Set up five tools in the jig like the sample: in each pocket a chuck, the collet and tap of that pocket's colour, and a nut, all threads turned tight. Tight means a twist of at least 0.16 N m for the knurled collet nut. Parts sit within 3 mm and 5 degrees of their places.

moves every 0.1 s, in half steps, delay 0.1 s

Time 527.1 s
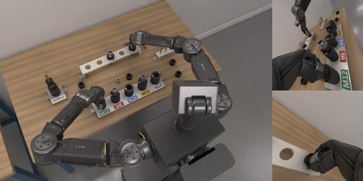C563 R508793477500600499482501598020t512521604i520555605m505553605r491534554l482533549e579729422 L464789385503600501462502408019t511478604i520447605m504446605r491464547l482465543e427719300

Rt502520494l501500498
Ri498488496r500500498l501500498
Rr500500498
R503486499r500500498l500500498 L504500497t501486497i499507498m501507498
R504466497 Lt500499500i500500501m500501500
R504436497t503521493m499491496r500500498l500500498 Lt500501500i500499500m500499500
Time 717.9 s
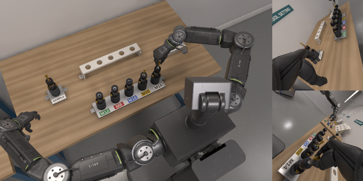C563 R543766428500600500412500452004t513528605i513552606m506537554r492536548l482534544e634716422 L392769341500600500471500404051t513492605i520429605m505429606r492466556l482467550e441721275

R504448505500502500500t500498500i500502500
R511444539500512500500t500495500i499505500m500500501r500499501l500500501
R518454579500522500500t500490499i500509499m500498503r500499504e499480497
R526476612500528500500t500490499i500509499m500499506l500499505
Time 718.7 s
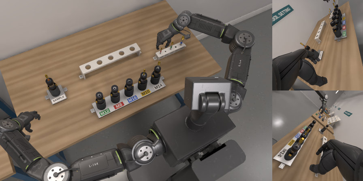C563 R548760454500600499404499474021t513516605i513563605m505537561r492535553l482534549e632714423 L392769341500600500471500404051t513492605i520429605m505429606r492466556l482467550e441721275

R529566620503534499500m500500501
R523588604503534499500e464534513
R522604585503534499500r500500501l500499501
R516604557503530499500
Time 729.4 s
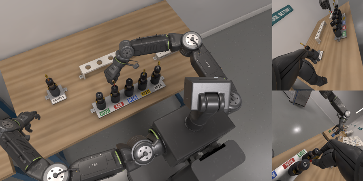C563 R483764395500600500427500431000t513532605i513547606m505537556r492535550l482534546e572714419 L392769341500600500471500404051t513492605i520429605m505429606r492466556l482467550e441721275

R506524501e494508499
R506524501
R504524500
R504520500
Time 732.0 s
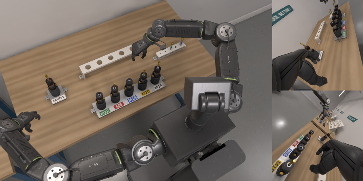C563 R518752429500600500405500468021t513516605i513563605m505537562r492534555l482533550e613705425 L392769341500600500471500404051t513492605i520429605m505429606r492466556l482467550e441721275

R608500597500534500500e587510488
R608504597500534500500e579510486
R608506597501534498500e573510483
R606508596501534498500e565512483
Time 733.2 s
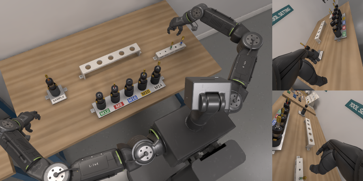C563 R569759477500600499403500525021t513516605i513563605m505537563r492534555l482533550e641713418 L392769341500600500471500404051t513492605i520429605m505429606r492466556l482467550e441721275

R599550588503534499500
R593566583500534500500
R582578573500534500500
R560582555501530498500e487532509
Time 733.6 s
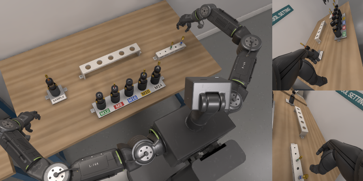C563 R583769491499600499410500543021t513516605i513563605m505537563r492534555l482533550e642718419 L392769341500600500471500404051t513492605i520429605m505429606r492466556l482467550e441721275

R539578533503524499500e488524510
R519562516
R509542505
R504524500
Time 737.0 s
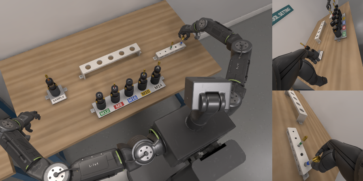C563 R588794495500600500415500552008t513525604i513554605m505537562r492534555l482533550e639728421 L392769341500600500471500404051t513492605i520429605m505429606r492466556l482467550e441721275

Rt500503500i500496500
Rt500503500i500496500
Rt500499500
Rt500503499i500497499m500500499
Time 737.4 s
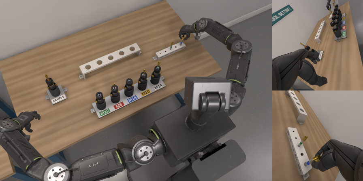C563 R588794495500600500415500552005t513526604i513551605m505537562r492534555l482533550e639728421 L392769341500600500471500404051t513492605i520429605m505429606r492466556l482467550e441721275

Rt501505498i501496498m500500497r500500498l500500498
Rt501507498i501495498
Rm500500497r500500497
Rt500506499m500500497l501500498
Rr500500498
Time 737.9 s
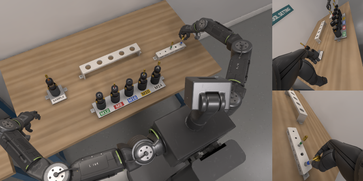C563 R588794495500600500415500552004t513527604i513551605m505537558r492534552l482533548e639728421 L392769341500600500471500404051t513492605i520429605m505429606r492466556l482467550e441721275

Rm500500497r500500498l501501498
Ri501494499
Rr500501498l500501498
Rm500500499
Rt501507498i501493498
Rm500500499r499501499
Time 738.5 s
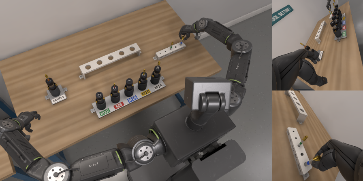C563 R588794495500600500415500552003t513527604i514551605m506537555r491535549l482534544e639728421 L392769341500600500471500404051t513492605i520429605m505429606r492466556l482467550e441721275

Rt501508498l500500499
Ri501493498
R501494498i501492498m500501499r500501499
R501488498
R503476499i501492497
R503460499
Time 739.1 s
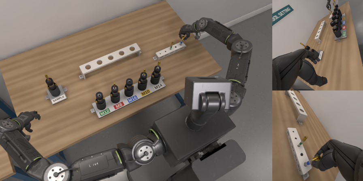C563 R588793495500600500415500552004t513527604i514550606m506538554r491536548l482534544e639727420 L392769341500600500471500404051t513492605i520429605m505429606r492466556l482467550e441721275

R502434496500498500500
R500402496500494500500e507456495
R494378490500488500500e506448496
R485366481500482500500e505446496
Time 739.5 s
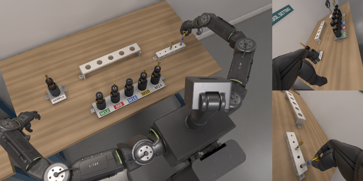C563 R588779495500600500413500550004t513527604i514550605m506538554r491536548l482534544e641721420 L392769341500600500471500404051t513492605i520429605m505429606r492466556l482467550e441721275

R472368468498476499500e501448494
R459374452498472499500
R446384439498472499500
R433394428500472500500
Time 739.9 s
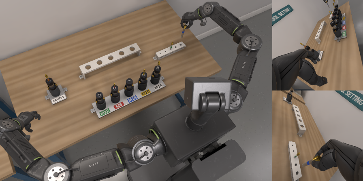C563 R582759489500600500407500537004t513527604i514550605m506538554r491536548l482534544e642714418 L392769341500600500471500404051t513492605i520429605m505429606r492466556l482467550e441721275

R424408419500470500500
R419420412500470500500
R415430407497470501500e483468503
R410440403497470501500e481468502
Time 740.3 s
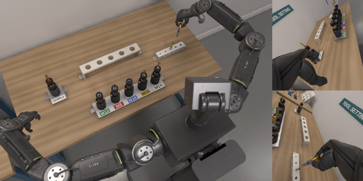C563 R569745476500600501402500522004t513527604i514550605m506538554r491536548l482534544e642708417 L392769341500600500471500404051t513492605i520429605m505429606r492466556l482467550e441721275

R408448399497470501500e476468503
R406456398499470502500
R405464396499472502500
R403470395499472502500
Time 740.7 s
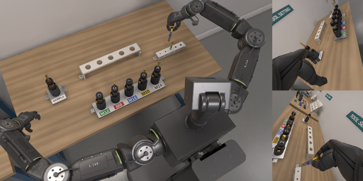C563 R554738460500600501400500506004t513527604i514550605m506538554r491536548l482534544e638704418 L392769341500600500471500404051t513492605i520429605m505429606r492466556l482467550e441721275

R403476395500470500500e449474512
R403482395500470500500e442474513
R403488395497470501500e435474514
R404494393497472501500e430478514
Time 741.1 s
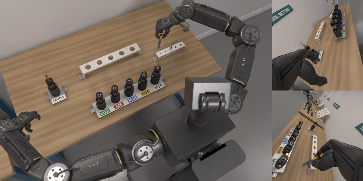C563 R538735443501600501401501490004t513527604i514550605m506538554r491536548l482534544e629699420 L392769341500600500471500404051t513492605i520429605m505429606r492466556l482467550e441721275

R403500395499472502500e424482513
R404506393499472502500e418486512
R403514395499470502500e411490511
R405522396499470502500e406494508
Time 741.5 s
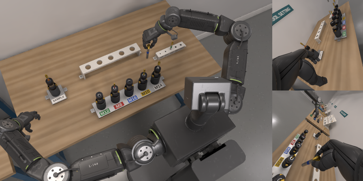C563 R522735426501600501403501474004t513527604i514550605m506538554r491536548l482534544e617696422 L392769341500600500471500404051t513492605i520429605m505429606r492466556l482467550e441721275

R407532397499470502500e402502507
R411546401499472502500t502508498r500500499e403512505
R425560415499474502500e411522504
R446566439499478502500e432530506
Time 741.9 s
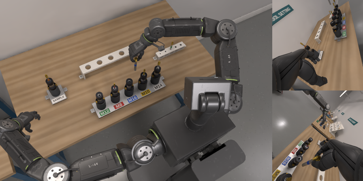C563 R507742411501600501409501459004t514527604i514550605m506538554r492536548l482534544e601697423 L392769341500600500471500404051t513492605i520429605m505429606r492466556l482467550e441721275

R470564462499484502500e456534507
R488550480e477528506
R497534492e487520504
R502518496e492512503
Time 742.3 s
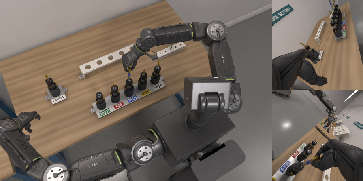C563 R503751406500600500412500453004t514527604i514550605m506538554r492536548l482534543e596701424 L392769341500600500471500404051t513492605i520429605m505429606r492466556l482467550e441721275

Re495508502
hold
R503500499
hold
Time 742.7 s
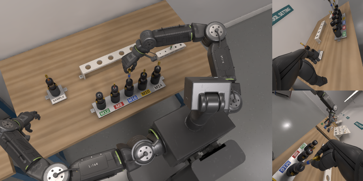C563 R502752406500600500412500453004t514527604i514550605m506538554r492536548l482534543e596702424 L392769341500600500471500404051t513492605i520429605m505429606r492466556l482467550e441721275

hold
hold
hold
hold
R505498498
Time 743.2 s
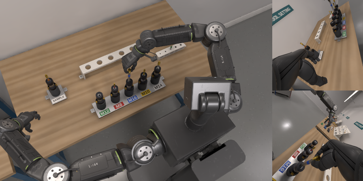C563 R502752406500600500412500453004t514527604i514550605m506538554r492536548l482534543e596702424 L392769341500600500471500404051t513492605i520429605m505429606r492466556l482467550e441721275

hold
hold
hold
R506504501
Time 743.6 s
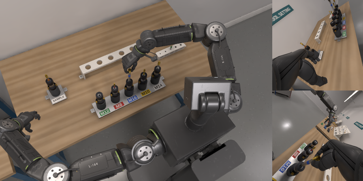C563 R503752406500600500412500453004t514527604i514550605m506538554r492536548l482534543e596702424 L392769341500600500471500404051t513492605i520429605m505429606r492466556l482467550e441721275

R509510500
R509516500t500509497i501493498l500501500
R507518499
R504516500
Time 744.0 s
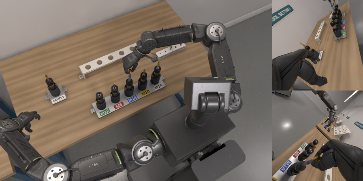C563 R503755406500600500412500453004t514528604i514551605m506538554r492536547l482535543e597703424 L392769341500600500471500404051t513492605i520429605m505429606r492466556l482467550e441721275

R504512500
R503508499
R503506499
hold
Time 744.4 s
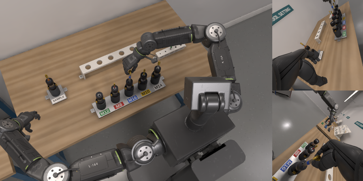C563 R503757406500600500412500453003t513528604i514551605m506538554r492536547l482535543e597704425 L392769341500600500471500404051t513492605i520429605m505429606r492466556l482467550e441721275

hold
hold
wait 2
R505504498
R504508497
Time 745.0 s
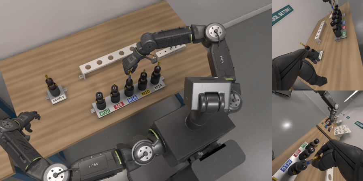C563 R503757406500600500412500453003t513528604i514551605m506538554r492536547l482535543e597705425 L392769341500600500471500404051t513492605i520429605m505429606r492466556l482467550e441721275

R504514497
R504518497e491504500
R504522497e493506501
R504524497e493508501
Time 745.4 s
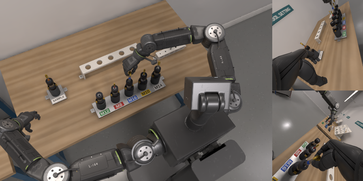C563 R503760406500600500412500453003t513528604i514551605m506538554r492536547l482535543e596705425 L392769341500600500471500404051t513492605i520429605m505429606r492466556l482467550e441721275

R504524497e495512502
R503522499e495512502
R503518499e493508501
R503514499
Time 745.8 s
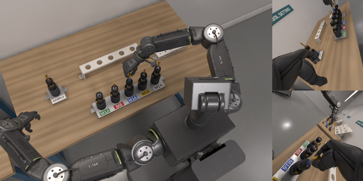C563 R503764406500600500412500453003t513528604i514551605m506538554r492536547l482535543e596707425 L392769341500600500471500404051t513492605i520429605m505429606r492466556l482467550e441721275

hold
hold
hold
hold
R503498499500498500500t500506498i500494498
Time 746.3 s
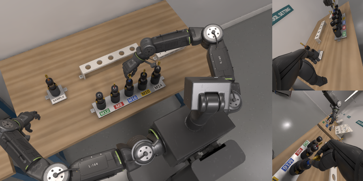C563 R503765406500600500412500453003t513528604i514551605m506538554r492536547l482535543e596707425 L392769341500600500471500404051t513492605i520429605m505429606r492466556l482467550e441721275

Rt500502500i500498500
Rt500499500i500501500
R503492499500500500500t500499500i500501500
R503472499t500498500i500502500
R507450504500502500500t500498500i500502500
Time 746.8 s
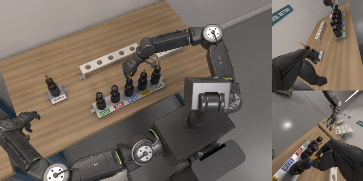C563 R503765406500600500412500452006t513526604i513552606m506538554r492536547l482535543e596707425 L392769341500600500471500404051t513492605i520429605m505429606r492466556l482467550e441721275

R527436527500506500500t500495500i500506500m500500501r500500501l500499501
R549436554500512500500t500491500i500509500m500499504r500499504
R572450579500514500500m500499505r500499503l501498503e573488501
R585466593500516500500m500500505r500499505l501498503e582498501
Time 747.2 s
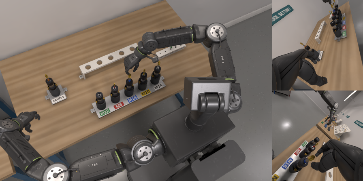C563 R507755411500600500410500456016t513520604i513560606m506537556r492535550l481534544e603704425 L391769341500600500471500404051t513492605i520429605m505429606r492466556l482467550e441721275

R591480600500518500500m500500505r500499504l501499505e583508500
R590490602500518500500t500499500r500499504e580516498
R591496604500518500500r500500502e572518496
R591502604500518500500r500500501l500500501e564516494
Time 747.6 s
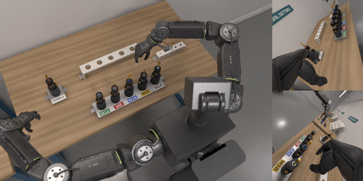C563 R521752428499600500407500465020t513517604i513562606m506537562r492534555l482533549e617706425 L392769341500600500471500404051t513492605i520429605m505429606r492466556l482467550e441721275

R592506605501518498500
R593510603501518498500
R591512603501518498500
R591516603500518500500
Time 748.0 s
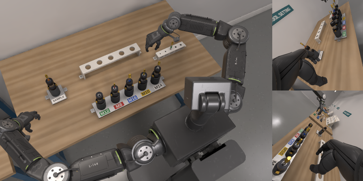C563 R536753445500600500403500474020t513516604i513562606m506537562r492534555l482533550e627709424 L392769341500600500471500404051t513492605i520429605m505429606r492466556l482467550e441721275

R591522603500518500500e530520495
R590528602501518498500e523516494
R588534601501518498500
R586540600501518498500
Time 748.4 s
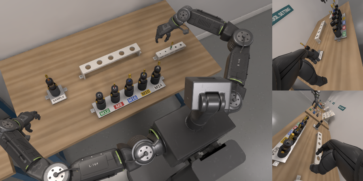C563 R550757462500600499401500484020t513516604i513562606m506537562r492534555l482533550e631713423 L392769341500600500471500404051t513492605i520429605m505429606r492466556l482467550e441721275

R585550597503518499500
R582560591503518499500
R575576583503518499500
R563590570503516499500e480542508
